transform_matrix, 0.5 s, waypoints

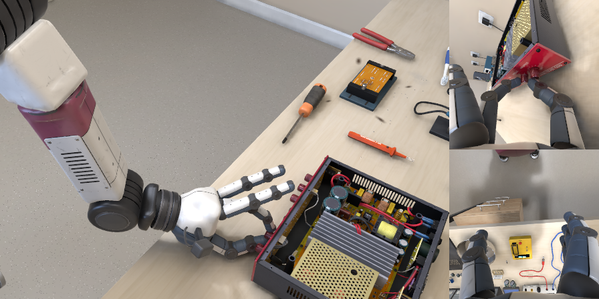R 509 25 150, 0 0 -100, 0 100 0, 126, tips 0 -75 145, 23 74 147, 0 74 147, -23 74 147. L 714 466 43, 76 56 -34, -5 -47 -88, 9, tips 0 15 145, 23 -99 132, 0 -12 147, -23 -100 131. Camera 868 85 630, -37 60 -71, 82 57 5
right matrix: -1.000 0.001 -0.001 0.509 0.001 1.000 0.000 0.025 0.001 0.000 -1.000 0.150; gripper: 0.126; thumb: 0.000 -0.075 0.145; index: 0.023 0.074 0.147; middle: 0.000 0.074 0.147; ring: -0.023 0.074 0.147
left matrix: 0.654 -0.046 0.755 0.714 -0.681 -0.472 0.560 0.466 0.331 -0.880 -0.340 0.043; gripper: 0.009; thumb: 0.000 0.015 0.145; index: 0.023 -0.099 0.132; middle: 0.000 -0.012 0.147; ring: -0.023 -0.100 0.131

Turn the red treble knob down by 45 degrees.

right matrix: -1.000 0.001 -0.001 0.509 0.001 1.000 -0.001 0.025 0.001 -0.001 -1.000 0.150
left matrix: 0.505 -0.044 0.862 0.712 -0.657 -0.667 0.351 0.467 0.560 -0.744 -0.366 0.043; gripper: 0.000; thumb: 0.000 -0.011 0.131; index: 0.023 -0.088 0.140; middle: 0.000 0.023 0.124; ring: -0.023 -0.089 0.140
